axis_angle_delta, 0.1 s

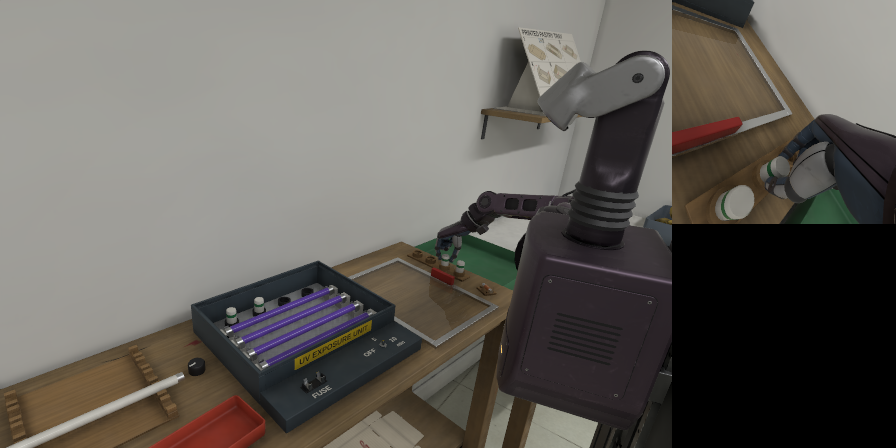R 294 -594 40, 0 0 -100, 100 0 0, 9, tips 13 24 105, 13 55 106, 6 36 62, -8 34 56, -18 33 50. Base. Camera 149 582 591, 36 -85 -38, -91 -40 4

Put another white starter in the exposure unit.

position: 0.0 0.0 0.0; gripper: 0.0; thumb: 0.1 1.0 -0.3; index: 0.2 -0.9 -0.3; middle: 0.0 0.0 -0.2; ring: 0.0 0.0 -0.2; little: 0.1 0.0 -0.1
base: 0.0 0.0 0.0
